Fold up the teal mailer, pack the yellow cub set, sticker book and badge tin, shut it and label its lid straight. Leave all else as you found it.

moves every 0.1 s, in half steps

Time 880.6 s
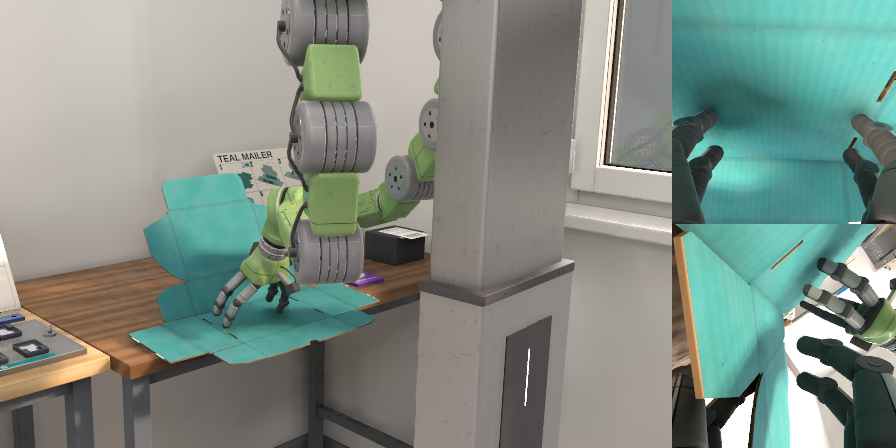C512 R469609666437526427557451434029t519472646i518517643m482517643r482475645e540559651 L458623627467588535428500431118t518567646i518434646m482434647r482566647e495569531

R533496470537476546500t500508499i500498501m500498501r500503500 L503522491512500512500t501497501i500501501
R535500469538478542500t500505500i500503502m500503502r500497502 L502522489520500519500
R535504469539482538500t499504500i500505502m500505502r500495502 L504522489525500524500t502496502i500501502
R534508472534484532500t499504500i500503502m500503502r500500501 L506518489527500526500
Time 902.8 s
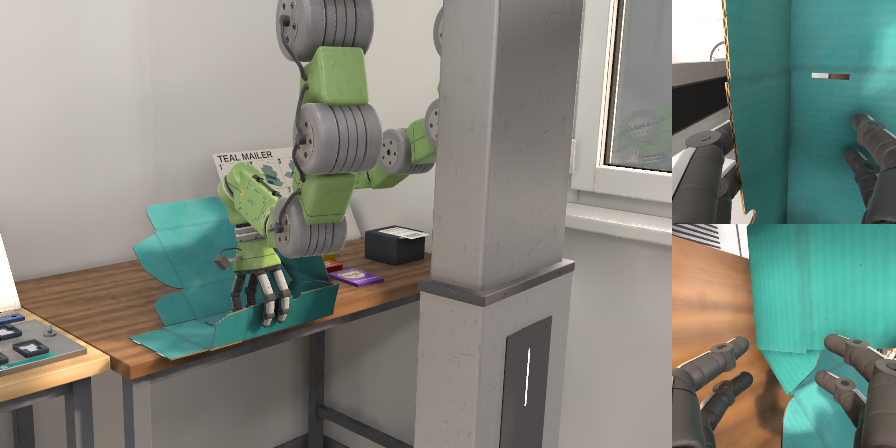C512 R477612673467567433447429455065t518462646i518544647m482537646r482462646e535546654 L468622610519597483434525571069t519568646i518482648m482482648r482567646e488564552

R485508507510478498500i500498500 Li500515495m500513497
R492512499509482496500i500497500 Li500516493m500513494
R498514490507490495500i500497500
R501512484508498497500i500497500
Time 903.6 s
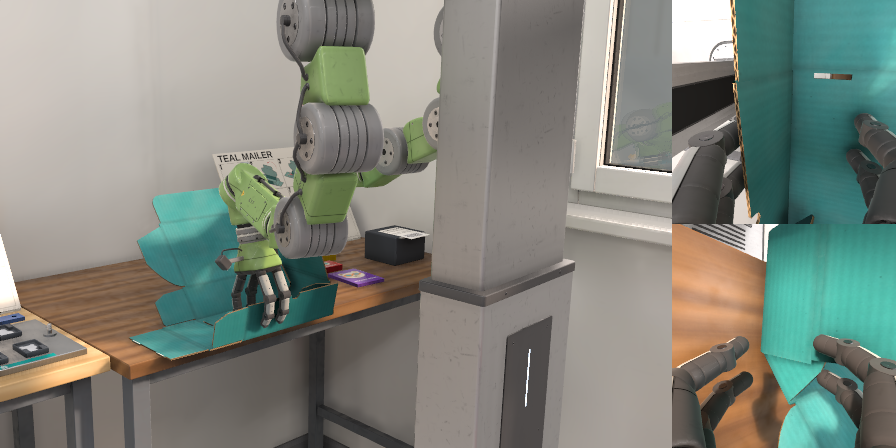C512 R476613671479574436452435441055t518462646i518533646m482539646r482462646e533546652 L468622610519597484434525571067t519570646i518487646m482487647r482569646e488564551

Ri500506501
Ri500508502
Ri500509502m500498501
Ri500510502
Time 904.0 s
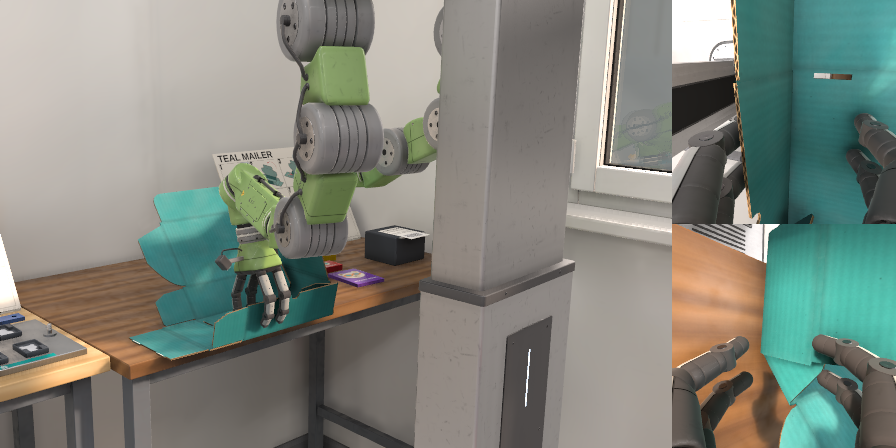C512 R476613671479574436452435441055t518462646i518533646m482539646r482462646e533546652 L468622610519597484434525571067t519570646i518487646m482487647r482569646e488564551

Ri500511502
Ri500512502m500497500
Ri500513502m500496500
Ri500514501
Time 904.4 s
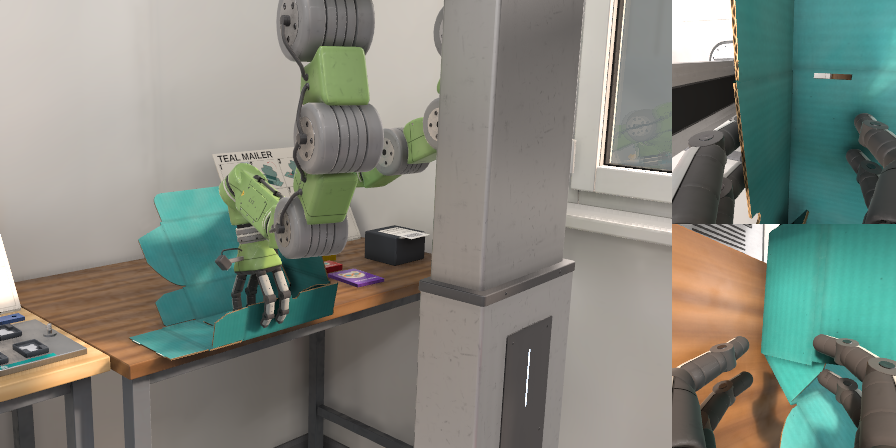C512 R476613671479574436452435441055t518462646i518534646m482540647r482462646e533546652 L468622610519597484434525571067t519570646i518487646m482487647r482569646e488564551

Ri500514501
Ri500510500
Ri500519500
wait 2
Ri500519500
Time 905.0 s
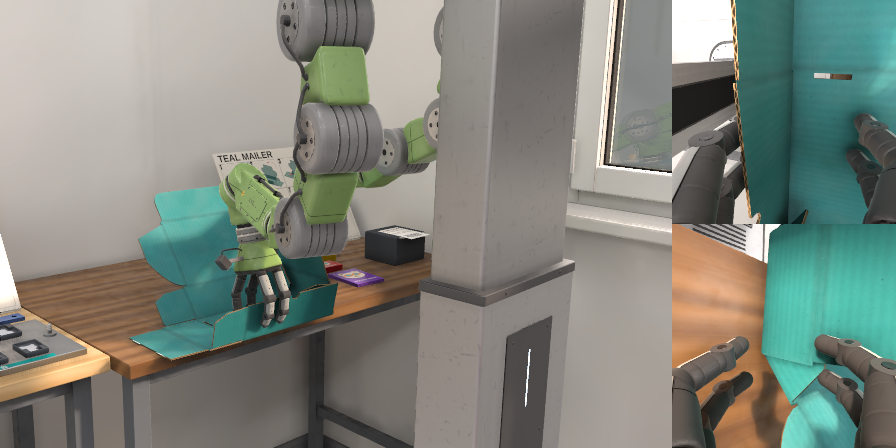C512 R477613671479574436452435441057t518462646i518535646m482540647r482462646e533546652 L468622610518597484434525571067t519570646i518487646m482487647r482569646e488564551

hold
Rm500495500
Ri500519500
hold
hold
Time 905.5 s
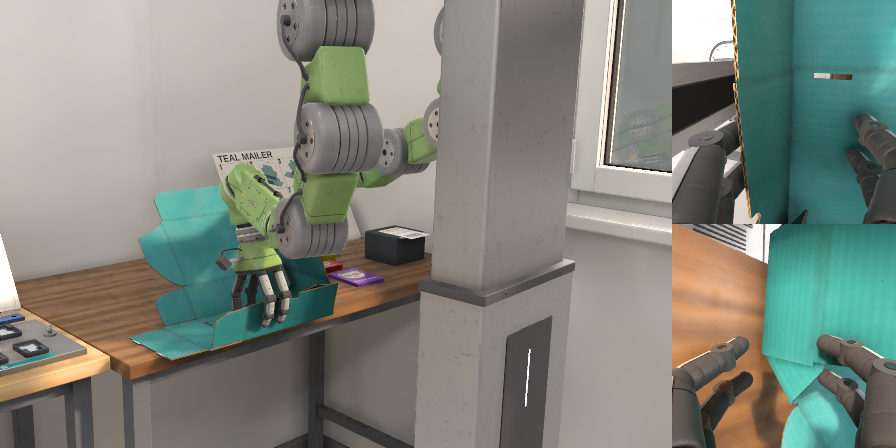C512 R477613671479574436453435441058t518462646i518537646m482540647r482462646e533546652 L468622610518597484434525571067t519570646i518487646m482487647r482569646e488564551

hold
hold
R493508495496496499500
R491508497494490499500
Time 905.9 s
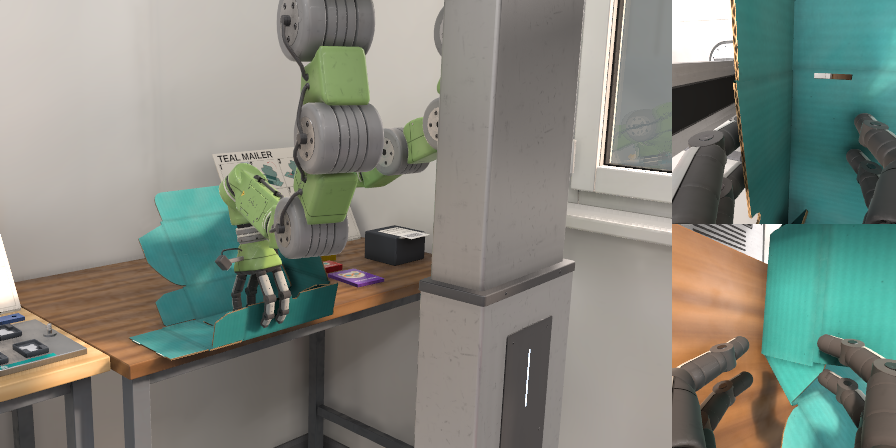C512 R477614671479573435453434441059t518462646i518538646m482540647r482462646e532546653 L468622610518597484434525571067t519570646i518487646m482487647r482569646e488564551

R489508498492488501500
R490508500492488501500
R492508499492488499500
R492508499492488499500
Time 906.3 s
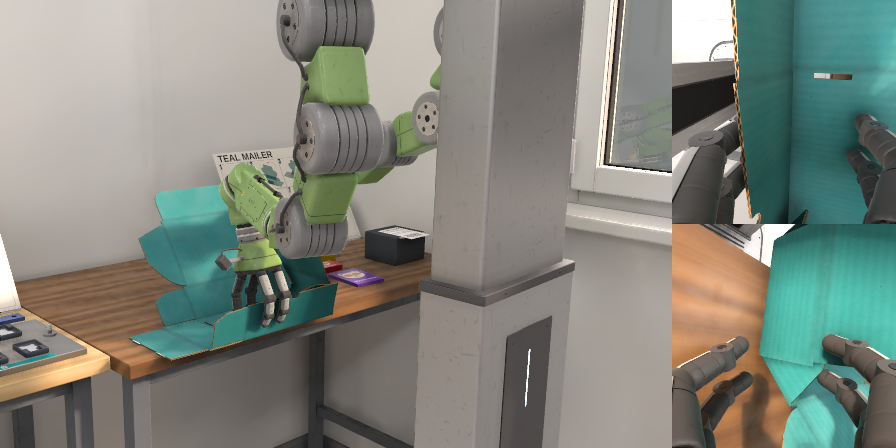C512 R476614671484569429460430441063t518462646i518541646m482539647r482462646e527542659 L468622610518597484434525571067t519570646i518487646m482487647r482569646e488564551

R490508500492488499500
R492506501494488499500
hold
R496504499500498498500i500515499 L500522498
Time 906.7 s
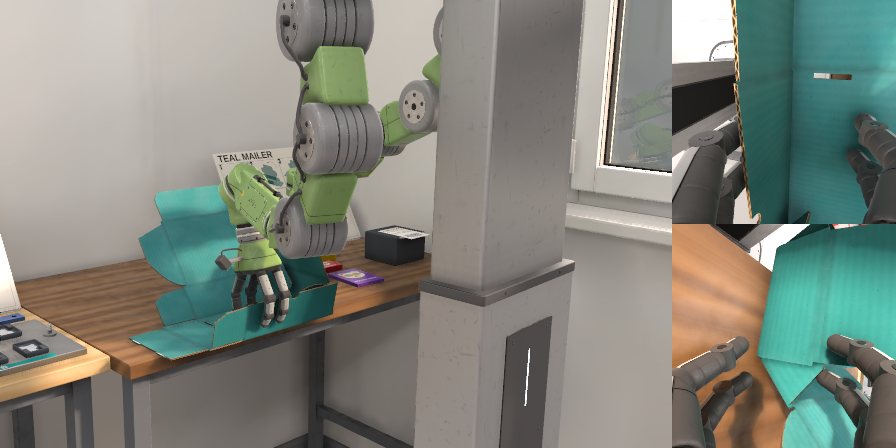C512 R475614672490564424465426442068t518462646i518546646m482539647r482462646e522539665 L468622610519597484434525571067t519569646i518487646m482487647r482569646e488564551

Ri500518498
Ri500519497
Ri500519497
hold
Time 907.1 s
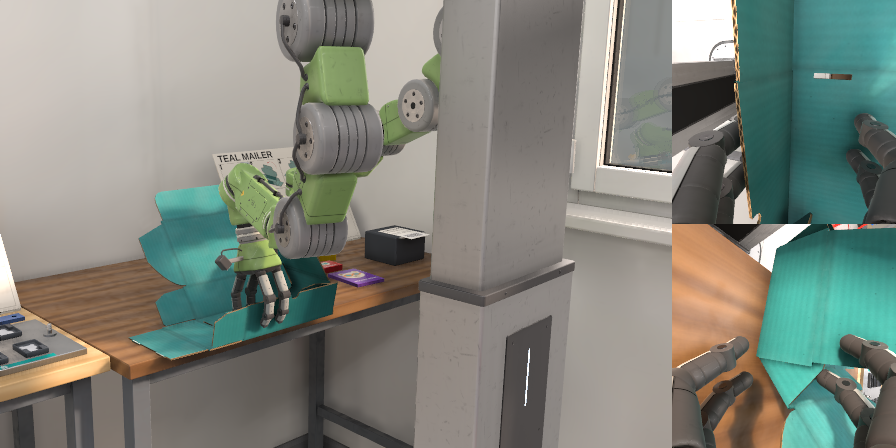C512 R475614671491564424466426442081t518462646i518559644m482539647r482462646e522538665 L468622610519597484434525571067t519570646i518487646m482487647r482569646e488564551

Ri500508500
hold
hold
hold
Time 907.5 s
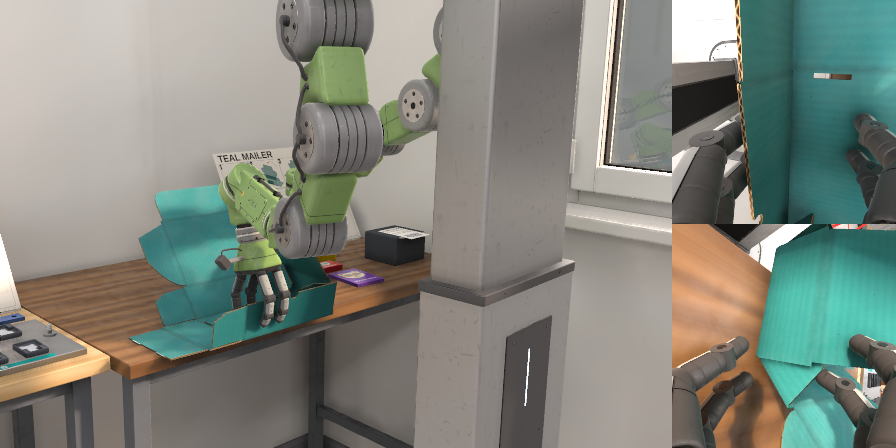C512 R475614671491564424465426442086t518462646i518565644m482538647r482462646e522538665 L468622610519597484434525571066t519569646i518487646m482488647r482569646e488564551

hold
hold
hold
hold
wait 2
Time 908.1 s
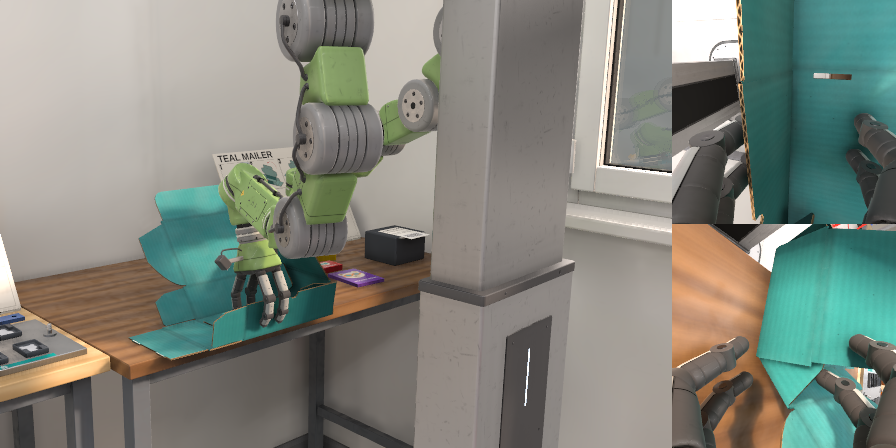C512 R475614671491564424465426442086t518462646i518565644m482538647r482462646e522538665 L468622610519597484434525571066t519569646i518488646m482488647r482568646e488564551

hold
R497504496506512499500
R501504494512522498500
R503502491514528498500i500494504
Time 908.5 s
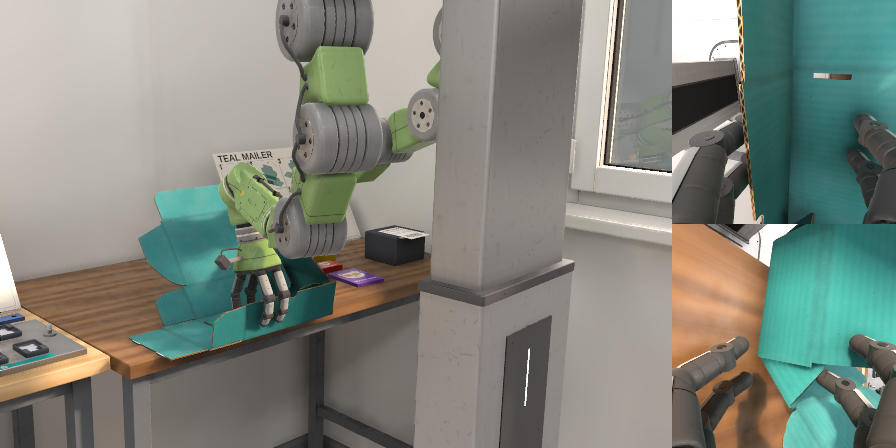C512 R475615671485567427461428442087t518462646i518565644m482538647r482462646e526542661 L468622610519597484434525571065t519569646i518488645m482488646r482568646e488564551

R503500491512528498500i500493505
R502500489512528498500
R502500489514528498500i500494504
R503500491515526495500i500499502
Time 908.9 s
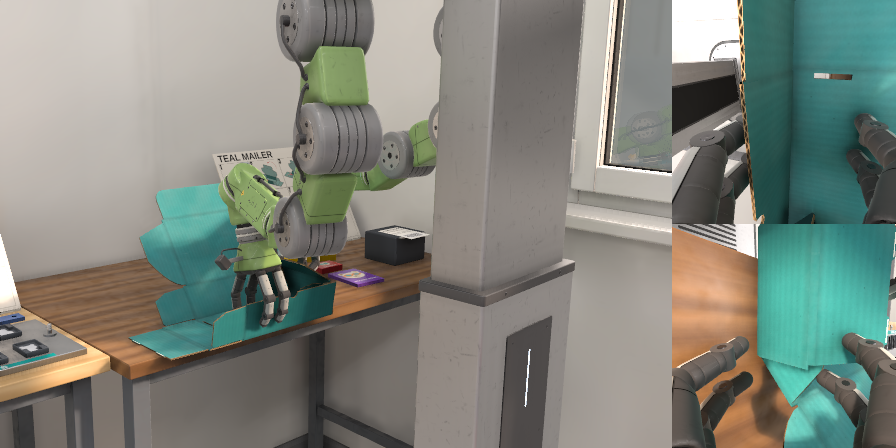C512 R476614670472573437450433445082t518462646i518560649m482539647r482462646e536547649 L468622610519597484434525571065t519570646i518488645m482489646r482569646e488564551

R501502492517526495500i500504500
R500502490519526493500
R500500490519524491500
R499498492520518488500
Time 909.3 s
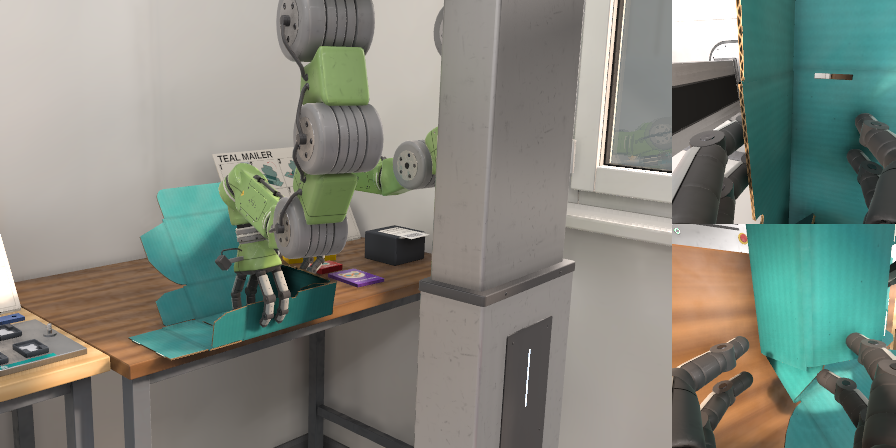C512 R477613668465582454437443447085t518462646i518564649m482539647r482462646e543551638 L468622610519597484434525571066t519570646i518488645m482489646r482569645e488564551

R497498494520514484500
R498500498514508487500
Ri500504497
R496504501i500507495
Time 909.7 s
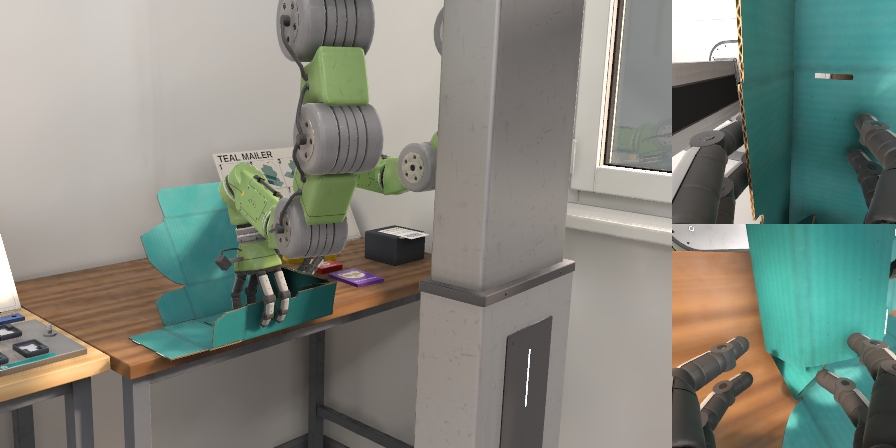C512 R477612668468587462432451446087t518462646i518565647m482538647r482462646e545551633 L468622610519597484434525571066t519570646i518488645m482489646r482570645e488564551

hold
Ri500505496
Ri500500499
Ri500494502
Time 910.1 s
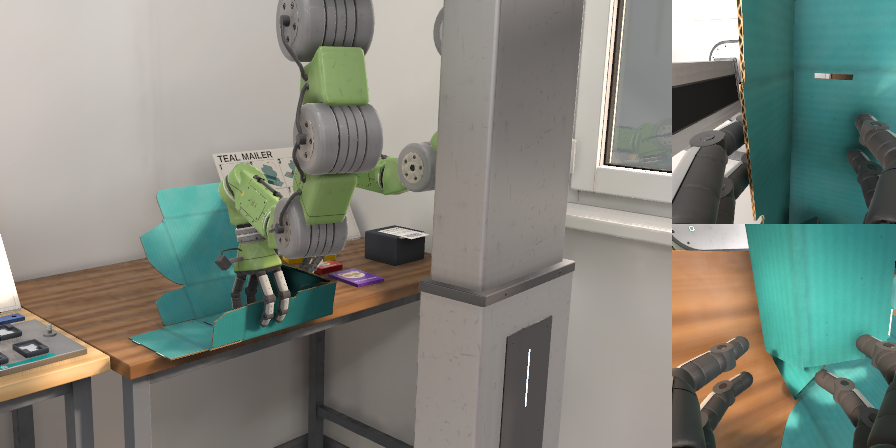C512 R477612668468587462432451446092t518462646i518570643m482537647r482462646e545551633 L468622610519597484434525571066t519570646i518488645m482489646r482569645e488564551

hold
hold
hold
hold
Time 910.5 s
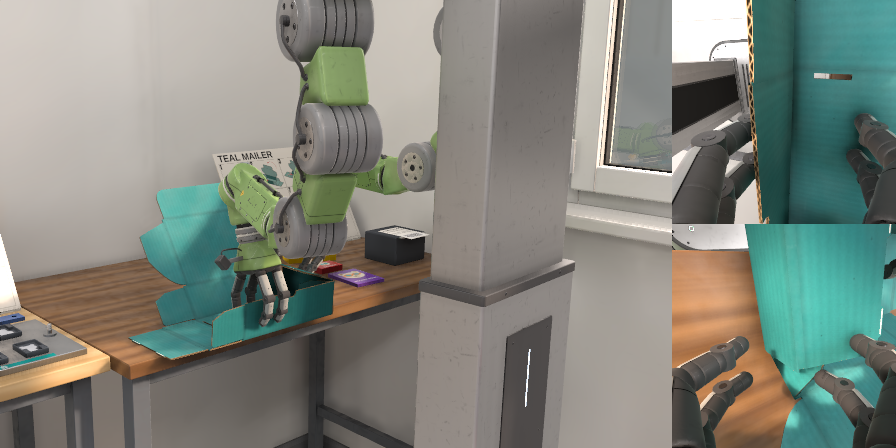C512 R477612668468587462432451446087t518462646i518565645m482537647r482462646e545551633 L468622610519597484434525571064t519570646i518490645m482490646r482569646e488564551

Li500492503m500492501
Li500487505m500487502
Li500484505m500486503
Li500494502m500494501
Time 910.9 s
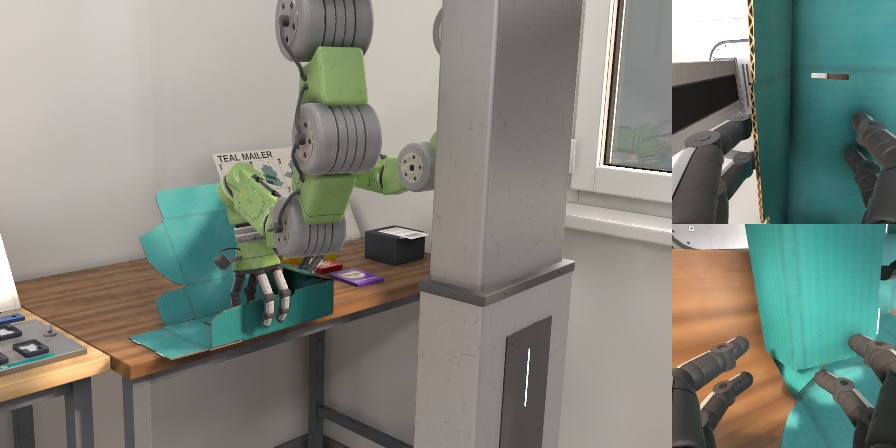C512 R476612668468587462432451446087t518462646i518565645m482537647r482462646e545551633 L467622611519597483434525571073t519567647i518478649m482479648r482567646e488564552

Li500503499m500503500
Li500507498m500506499
R498502498504500497500i500493501m500501500
R496492499513498496500i500487501
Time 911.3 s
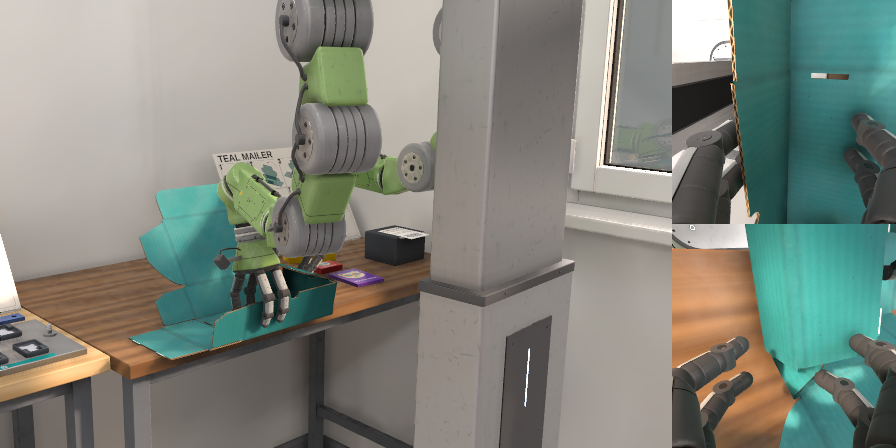C512 R476612668468588464431452445086t518462646i518564645m482537647r482462646e545551633 L467622611519597483434525571068t519567647i518483648m482483647r482567646e488564552

R493484497521494492500i500485501
R493478493525492490500i500485501m500501500
R494480491522492488500i500485501
R501486484517496493500i500486501
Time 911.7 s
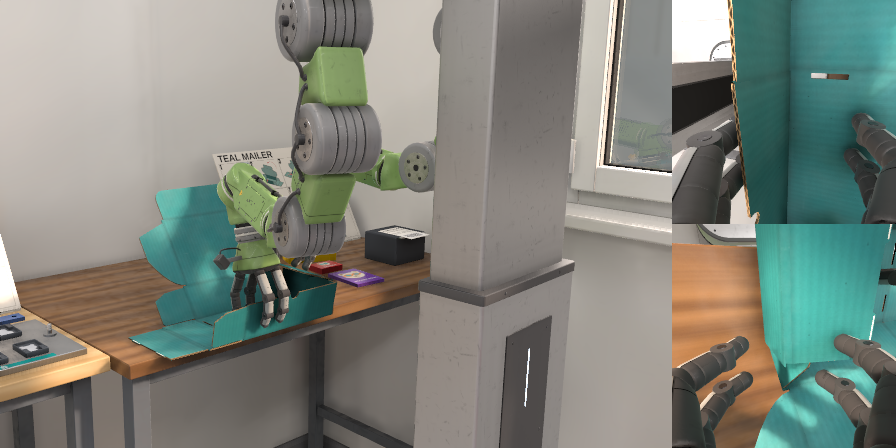C512 R475607667475594477432466435072t518462646i518550646m482537647r482462646e545550629 L467622611519597483434525571068t519567647i518483648m482483647r482567646e488564552

R508494478510498498500i500486501
R517502473503500504500t500504500i500496501m500495500r500506500
R519506470497500509500t500509499i500492500m500488498r500513498
R523508468492500512500t500499500i500496500m500501500r500499500
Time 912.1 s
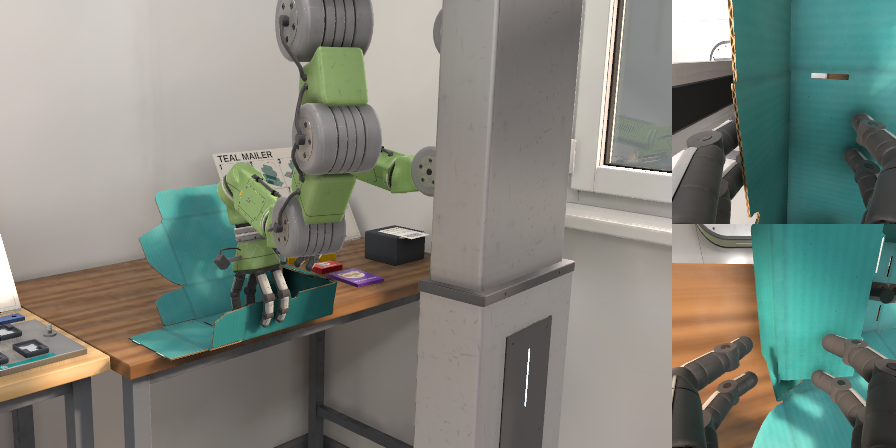C512 R479607661471593477434464435057t518467646i518540646m482531646r482469646e551551623 L467622611519597483434525571068t519568647i518483648m482483647r482567646e488564552

R522510466490498512500i500495500r500496500
R523512469488498512500
R521512472486498513500
R518512476486500513500
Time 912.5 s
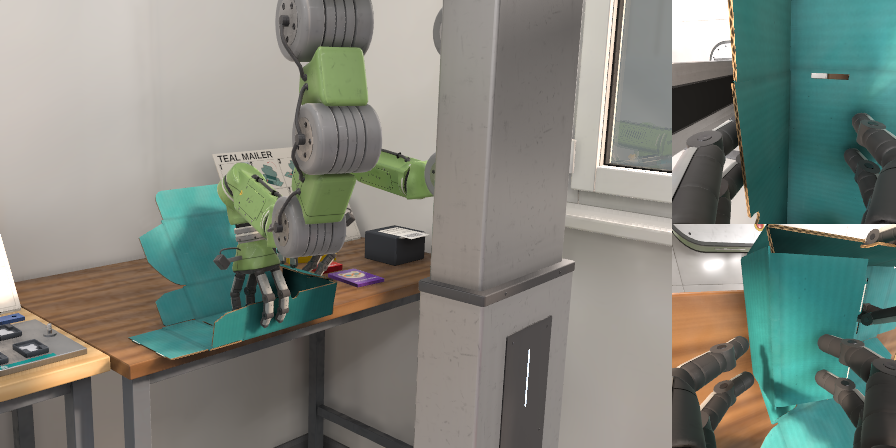C512 R483608655463587469438451438060t518462646i518538646m482538647r482463646e557552618 L467622611519597483434525571068t519568647i518483648m482483647r482567646e488564552

R513512481488500512500
R506512489488498512500
R503512493486498513500i500499501
R499514496486500513500
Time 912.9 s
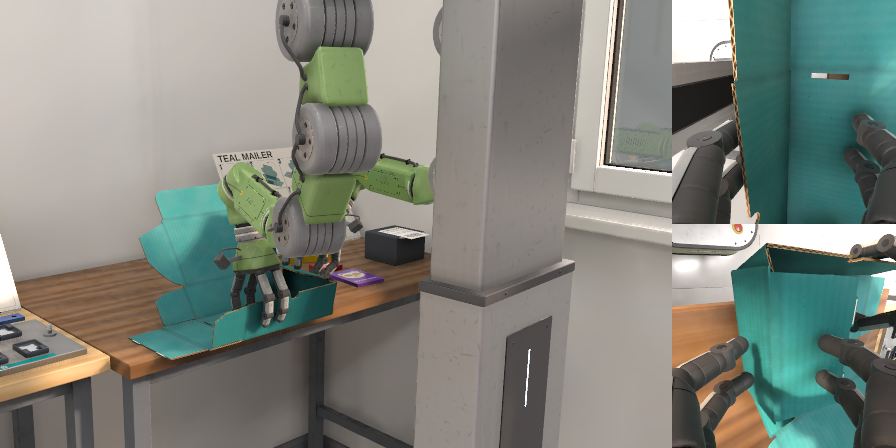C512 R484610653455580460444440443060t518462646i518538646m482538647r482463646e558553617 L467622611519597483434525571068t519568646i518483648m482483647r482567646e488564552

R498512498490500512500
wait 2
Li500502499m500503499
Li500510498m500510499
Li500513497m500511499
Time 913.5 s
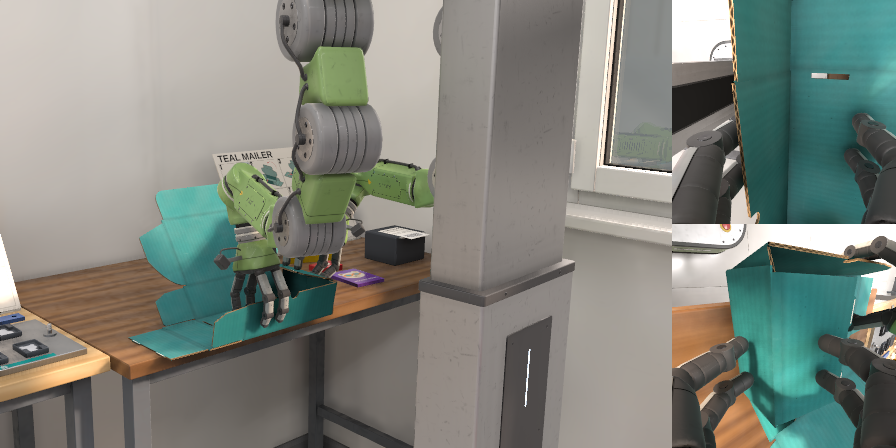C512 R484610653451576457447435445060t518462646i518538647m482538647r482463646e558554617 L467622611519597483434525571068t519568646i518484647m482484647r482567646e488564552

hold
Li500514496m500513497
Li500514496m500512496
Li500513495m500512494
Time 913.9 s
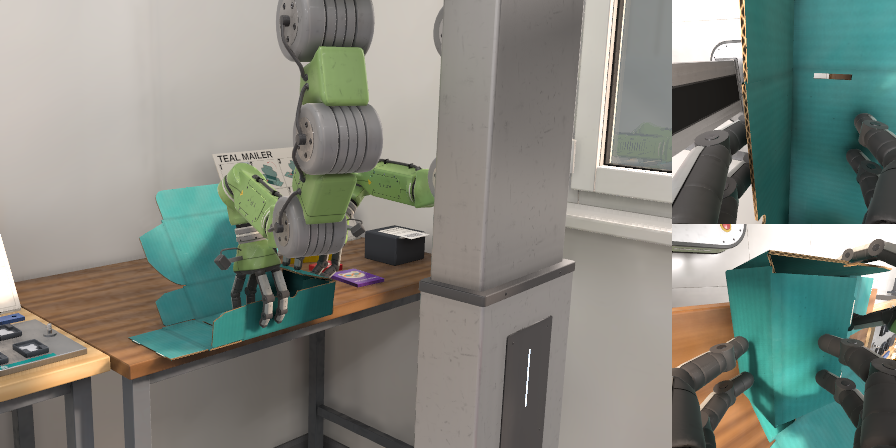C512 R484610653451576457447435445060t518462646i518538647m482538647r482463646e558554617 L468622610519597483434525571064t519570646i518490647m482490648r482569646e488564552

hold
hold
R498504498500500498500
hold
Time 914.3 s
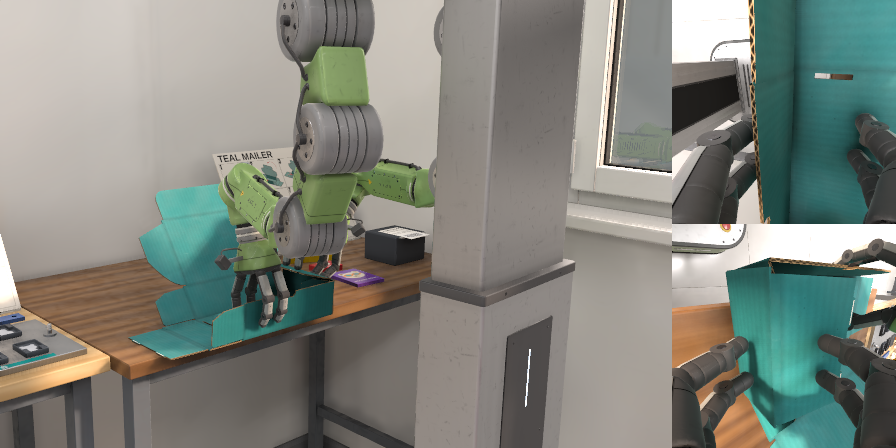C512 R484610653451576457447435446060t518462646i518538647m482538647r482463646e558554617 L468622610519597483434525571063t519570646i518492646m482492646r482569645e488564552

L501494496t500481501i500499500m500499500r500492501
L501442496t500476501r500486501
R498504500 L482404503500494488500t500478500
L455404508513482483500t500484499i500498501r500487500
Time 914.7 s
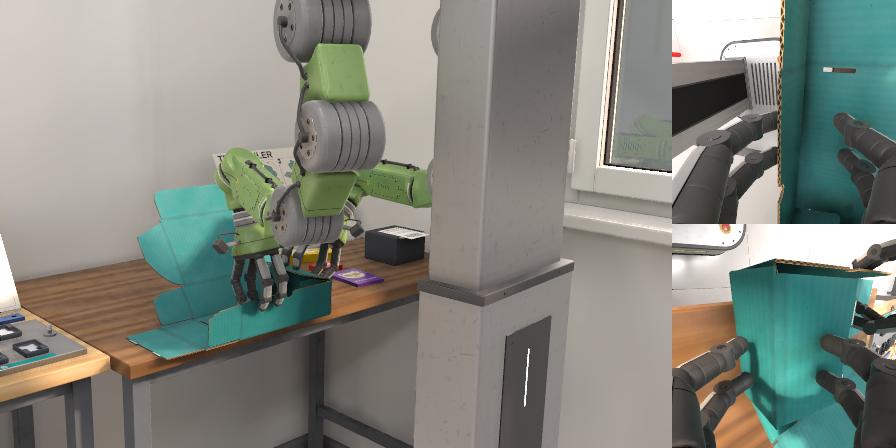C512 R484611653452576457446435446062t518462646i518540647m482538647r482463646e558554617 L468614610522596481435529571043t518551647i518492646m482492646r482561646e487558553

Ri500496500 L429432511524470477500t500488499r500488500
Ri500495499 L413464515530464474500t500488500i500499500r500487500
L404486519534460474500t500490500r500487500
Ri500495499 L400494522536458473500t500495500r500488500
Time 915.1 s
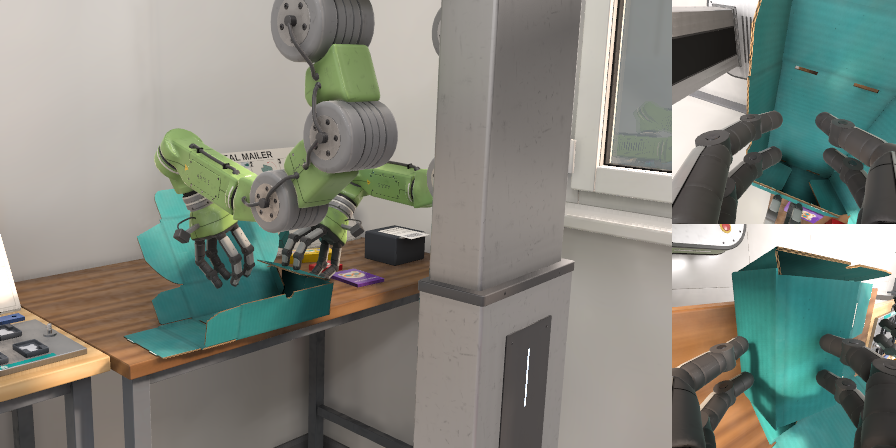C512 R484611653452576457446435446062t518462646i518539647m482538647r482463646e558554617 L450602614541591510424528558027t518533646i518490646m482491646r482544646e479555555

L400494522538458475500t500497500r500488500
Ri500495500 L402494521538460475500t500499500i500491500m500491500r500499500
Ri500495500 L404494521536460475500i500480500m500479500r500492500
L404496521536458475500t500499500
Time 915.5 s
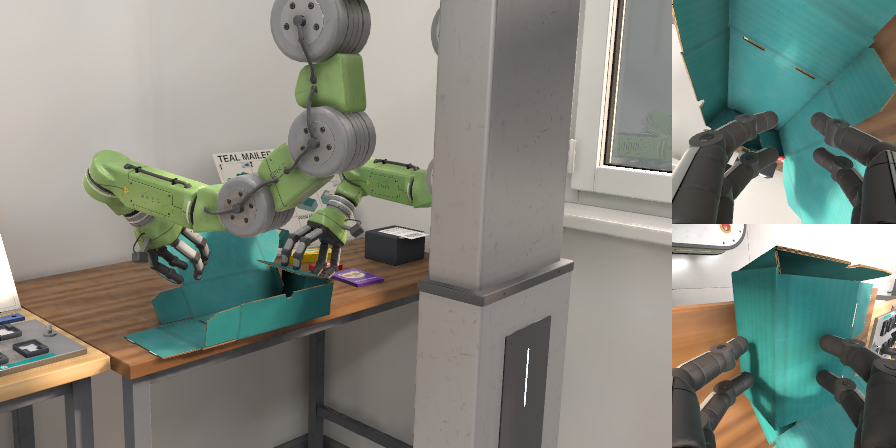C512 R484611653452576457446435446061t518462646i518539646m482538647r482463646e558554617 L432600619550576542416530545028t518531646i518487646m482488646r482536646e466556556

Ri500494500 L405496523536458475500
L405496523536458475500i500494500m500494500r500497500
L424496532535460478500
L457498546529464481500
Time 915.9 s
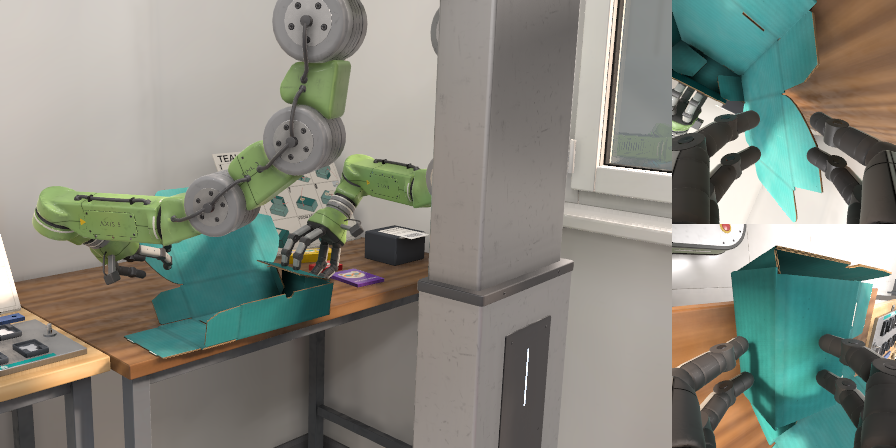C512 R483611653452576457446435446061t518462646i518539647m482538647r482463646e558554617 L409598626544548576412539526044t518530646i518470646m482470646r482530646e455556555

Ri500494500 L498498557520474488500
L535498559
L545498545
L529500523
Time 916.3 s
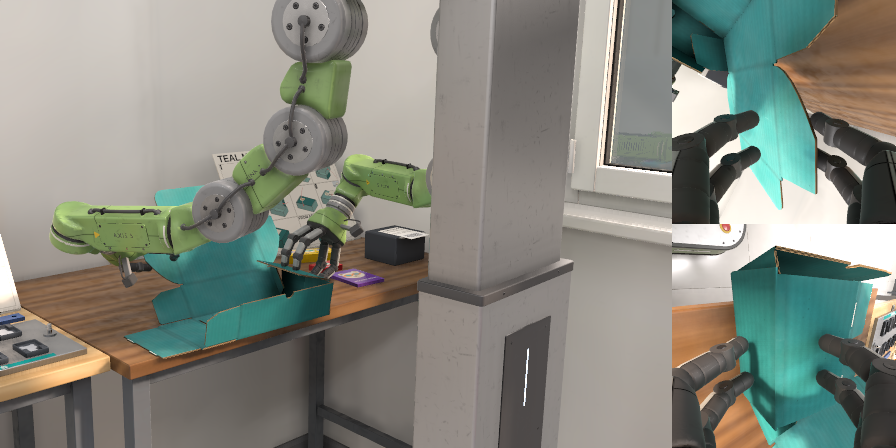C512 R483611653452576457446435446061t518462646i518539647m482538647r482463646e558554617 L411598636537539584411542520044t518530646i518470646m482470646r482530646e459558556

hold
hold
hold
hold
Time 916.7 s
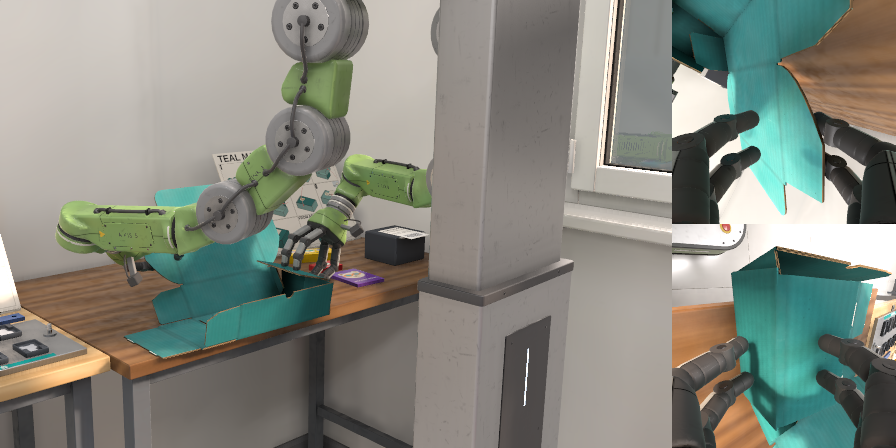C512 R484611653452576457446435446060t518462646i518538647m482538647r482463646e558554617 L413598638537539584411541519044t518530646i518470646m482470646r482530646e460559556

L504498499
Ri500494499 L504494499502504500500t500495500i500505500m500505500r500495500
L504490497506510501500
L503488495509512505500t500501500
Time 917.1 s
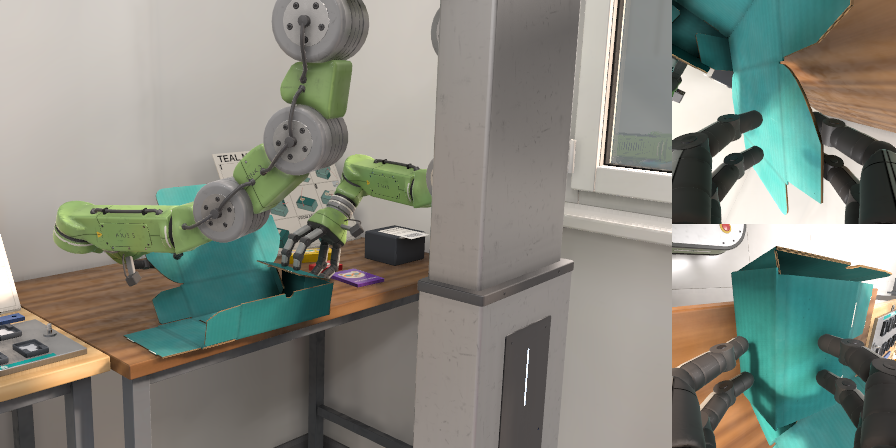C512 R484611653452576457446435446060t518462646i518538646m482538647r482463646e558554617 L413597638540537584412540525037t518526646i518474646m482474646r482527647e459558556

L505490491509508506500i500505500m500504500r500495500
L504492489509506506500i500504500m500504500r500499500
Ri500495500 L504494489509506505500t500501500i500504500m500504500r500501500
L505494491509506505500i500504500m500504500r500501500
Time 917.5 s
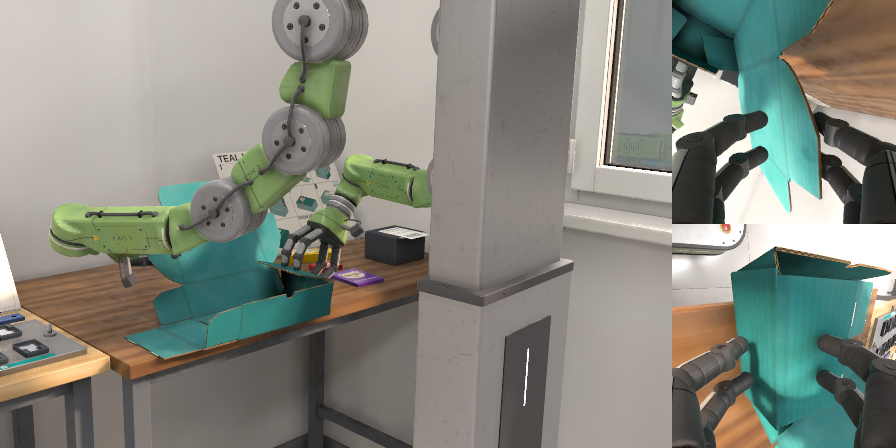C512 R484611653452576457446435446059t518462646i518537646m482538647r482463646e558554617 L414595636543533584412535531036t518530646i518478646m482478646r482526647e458558556

L503496491507506505500i500504500m500504500
L503496491507506507500i500504500m500504500
L502496489509506506500i500504500m500504500
L504496489509506505500i500504500m500504500
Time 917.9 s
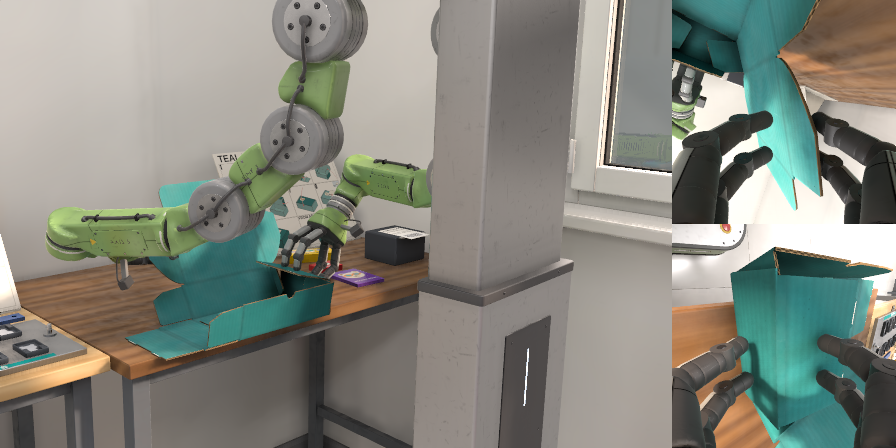C512 R484611653452576457446435446060t518462646i518537646m482538647r482463646e558554617 L414595634545530584412530536032t518530646i518482646m482482646r482527647e457558555

L504496489509506505500i500504500m500504500
Ri500496500 L505496491509506506500i500504500m500504500
L503496493507506507500i500504500m500504500
L503496495507506507500i500504500m500504500
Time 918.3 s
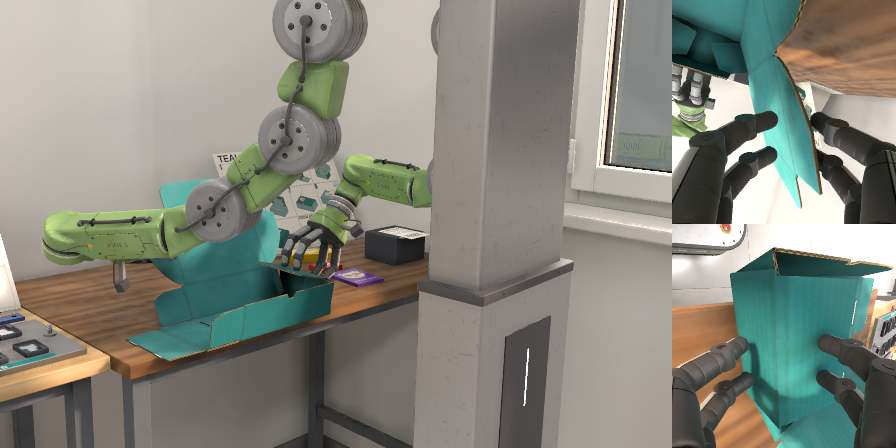C512 R484611653452576457447435446060t518462646i518538646m482538647r482463646e558554617 L415594632548527584412523542027t518530646i518487646m482487646r482527647e456558555

L503498495507506507500i500504500m500504500
L513496483515512514500i500505500m500504500
L528490464527524526500i500505500m500504500
L538490453535532536500i500505500m500505500
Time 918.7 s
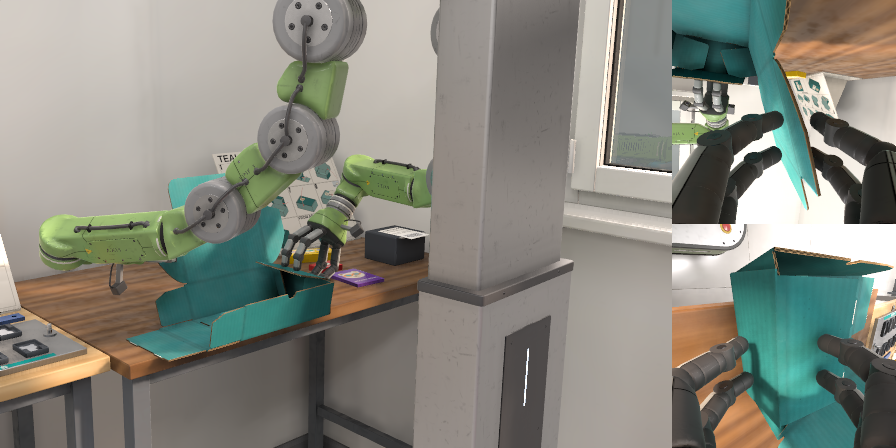C512 R484611653452576457447435446060t518462646i518538646m482538647r482463646e558554617 L419592627554522581416504555022t518530646i518492647m482491646r482527647e455558554

L542494450536532540500i500504500m500505500
L539498455531526537500t500498500i500502499m500502499r500496499
Ri500497500 L534502461528514532500t500493499i500507496m500507496r500489497
L524502475520506521500t500489497i500512493m500512493r500483495
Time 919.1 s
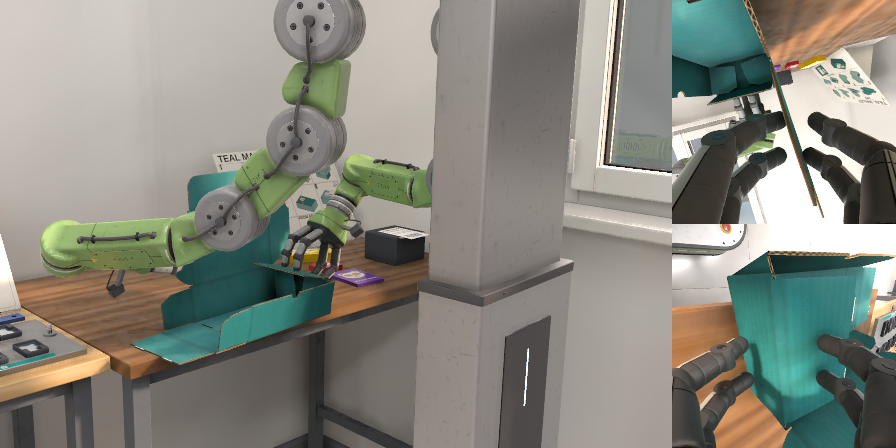C512 R484611653452576457447435446059t518462646i518537646m482538647r482463646e558554617 L426592618560520577428471563014t518526646i518496645m482497644r482525646e460560551

L514502489t500488497i500515492m500513493r500482494
L504500497502502502500t500491498i500515493m500510495r500483495
Lt500496499m500505498
hold
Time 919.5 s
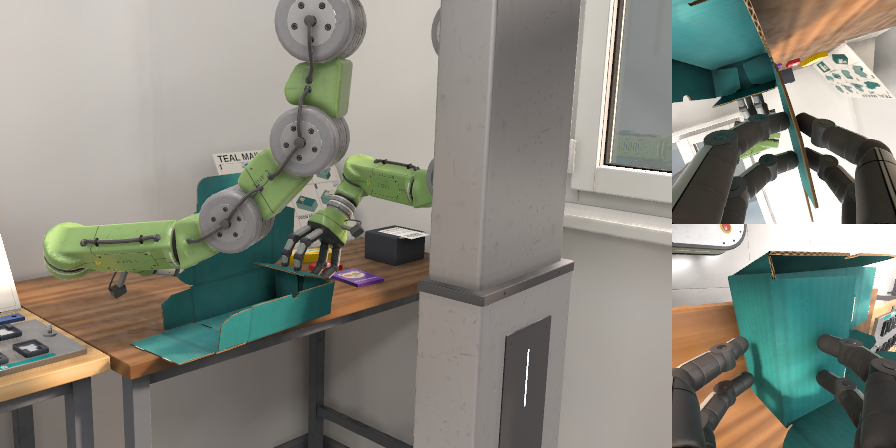C512 R484611653452576457446435446059t518462646i518537646m482538647r482463646e558554617 L427592618561520577430468563002t518516643i518498644m482507640r482522646e461561550

Ri500498500
Ri500499501
R497502496504496499500 L504500497503500504500
R490504492512488498500 L509500492505500507500
R488508488515488495500 L510500490508500509500
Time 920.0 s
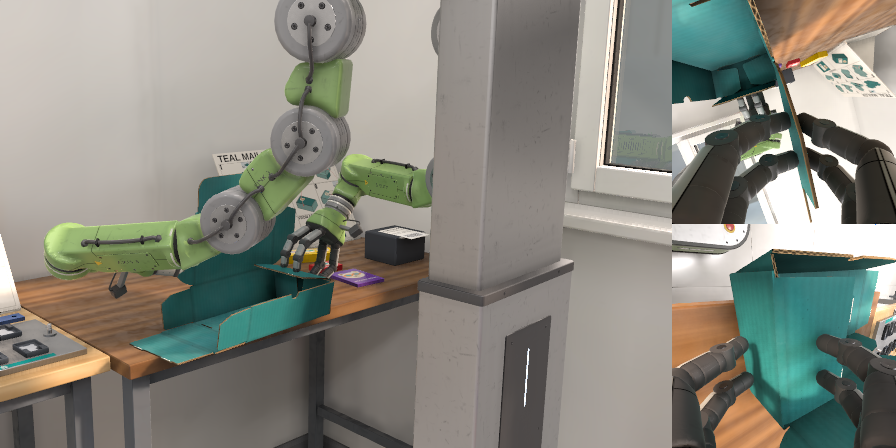C512 R483611652454578457448438441059t518462646i518537647m482538647r482463646e558554618 L427593617560520577430466563001t518516643i518499644m482507640r482522646e462561550

R490510488513494494500 L510500490508500509500
R494512489513498492500i500500501 L509500492
R494514491514500489500i500500499 L505500495505500503500
R497512492514502487500
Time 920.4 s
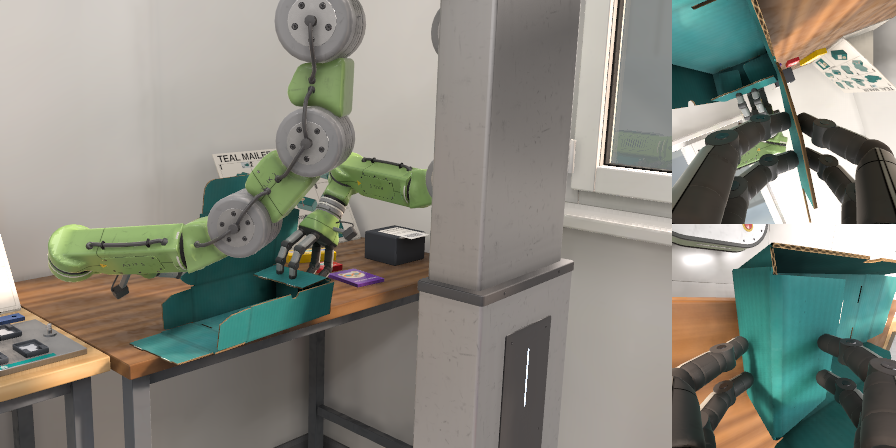C512 R481613651459583462448445435060t518462646i518538647m482538647r482463646e558554617 L429593616559519578431462562001t518516643i518499644m482507640r482522646e464562549

R497510494514502487500
R499508496511502492500i500499500
Ri500499501
hold
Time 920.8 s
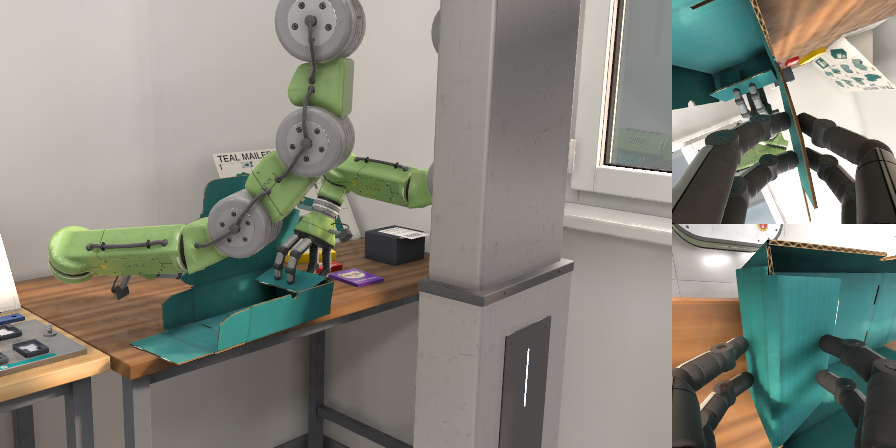C512 R480615650464588469443453432061t518462646i518538646m482538647r482463646e558555616 L429593616559519578431461561001t518516643i518499644m482507640r482522646e464562549

R502500498502500500500
hold
Rt500505500i500500501m500494500r500505500
R500502500t500511500m500489500r500511500
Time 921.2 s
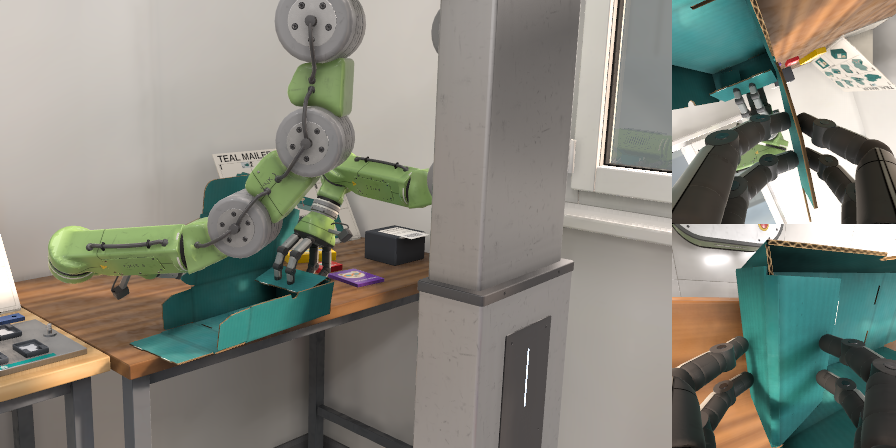C512 R480615650464588470443454432060t518462646i518539646m482538647r482463646e558555616 L429593616559519578431461561001t518516643i518499644m482507640r482522646e464562549

Rt500512500m500488500r500512500
R502504500502500498500t500502500i500492499m500494499r500505500
R502508502505500495500t500501499i500487498m500491498r500506499
R502512502509502492500
